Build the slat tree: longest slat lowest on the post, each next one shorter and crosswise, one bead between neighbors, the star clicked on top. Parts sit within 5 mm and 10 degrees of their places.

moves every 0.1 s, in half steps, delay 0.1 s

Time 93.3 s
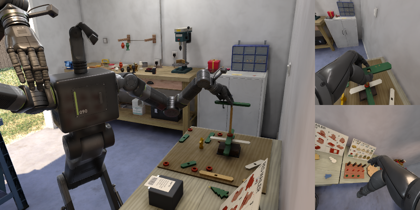C519 R422532400500600500560500420096t515488623i521606624m504606625r487607622l472604602e352539418 L594606558557579476461500408013t515473624i515435625m507455563r490458556l478459551e515621588

L496496500
L494496500
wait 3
L501498498
L501502498
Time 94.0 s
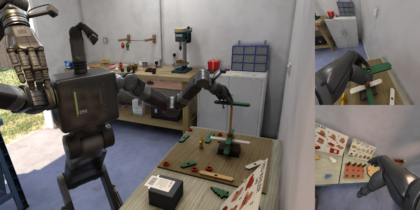C519 R422532400500600500560500420096t515488623i521606624m504606625r487607622l472604602e352539418 L593606559557579476461500408013t515473624i515435625m507455563r490458556l478459551e515621589

L500506500
L500508500
L500506500
L498508499
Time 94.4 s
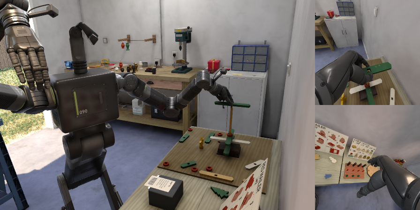C519 R422532400500600500560500420096t515488623i521606624m504606625r487607622l472604602e352539418 L594608559557579476461500408013t515473624i515435625m507455563r490458556l478459551e514622588

L498508499
L498508499
L498506499
L498508499
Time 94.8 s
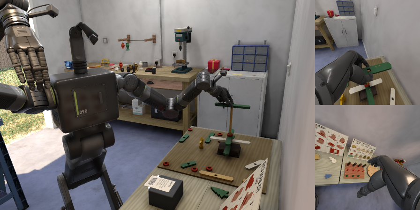C519 R422532400500600500560500420096t515488623i521606624m504606625r487607622l472604602e352539418 L594610559557579476461500408013t515473624i515435625m507455564r490458556l478459551e513623588

L498508499
L498508499
L498504499
hold
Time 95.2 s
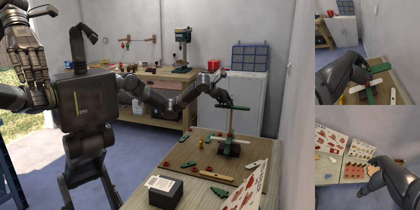C519 R422532400500600500560500420096t515488623i521606624m504606625r487607622l472604602e352539418 L594612559557579476461500408013t515473624i515435625m507455563r490458556l478459551e512625588

hold
L496498499
hold
L498504499
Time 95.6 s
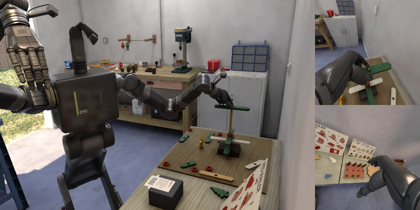C519 R422532400500600500560500420096t515488623i521606624m504606625r487607622l472604602e352539418 L594612559557579476461500408013t515473624i515435625m507455564r490458556l478459551e512625589

L498518499
L498538499
L498558499e472524507
L498572499e467528509
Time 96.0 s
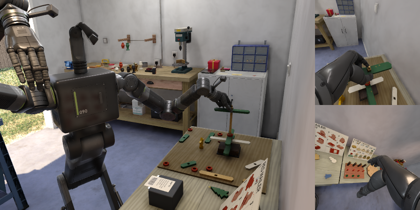C519 R422532400500600500560500420096t515488623i521606624m504606625r487607622l472604602e352539418 L594618559557579476461500408013t515473624i515435625m507455563r490458556l478459551e510627589

L498584499e462532505
L498590499e459534502
L498588499e461528501
L498580499e466524500
